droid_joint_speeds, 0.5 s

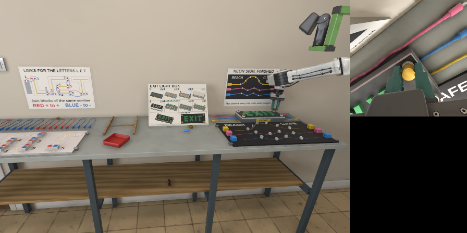R joints -46 69 93 72 -71 -81 -4, 869 41 73, 0 0 -100, -42 -91 0, 24. Torso joints 550. Base. Camera -458 991 537, 93 -11 -36, -11 -99 2

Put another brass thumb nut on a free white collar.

[0.02, 0.10, 0.15, -0.02, -0.14, 0.11, 2.02, 0.59, -0.001, 0.000, 0.000, 0.000]
